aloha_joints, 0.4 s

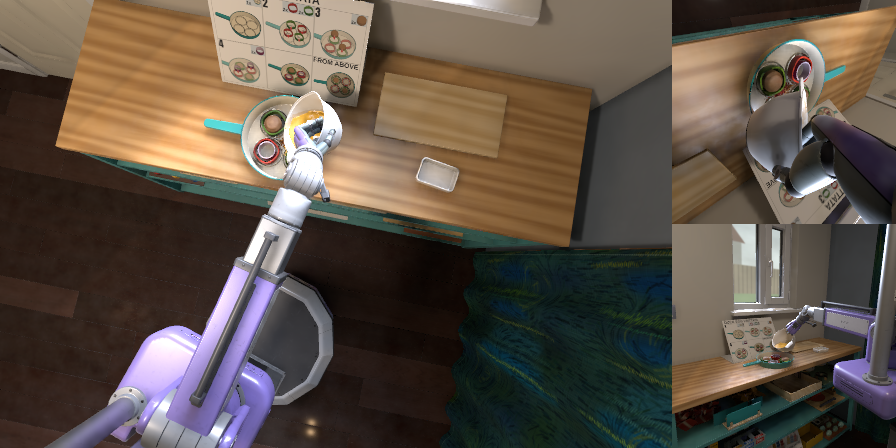R joints -4 92 75 17 -51 -133, 761 68 189, 86 -25 -44, -8 79 -60, 0, tips 15 40 122, 22 53 121, 2 52 123, -13 54 120, -27 50 106. Torso joints 691. Base. Camera 501 -97 1105, 7 4 -100, 47 -88 0
[-0.068, 1.614, 0.075, 0.303, -0.891, -2.328, 0.00, 0.015, 0.040, 0.122, 0.022, 0.053, 0.121, 0.002, 0.052, 0.123, -0.013, 0.054, 0.120, -0.027, 0.050, 0.106, 0.691, 0.000, 0.000, 0.000]

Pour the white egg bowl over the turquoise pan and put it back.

[-0.067, 1.615, 0.075, 0.309, -0.892, -2.329, 0.01, 0.018, 0.072, 0.103, 0.020, 0.045, 0.118, 0.005, 0.038, 0.115, -0.011, 0.046, 0.116, -0.028, 0.050, 0.106, 0.691, 0.000, 0.000, 0.000]
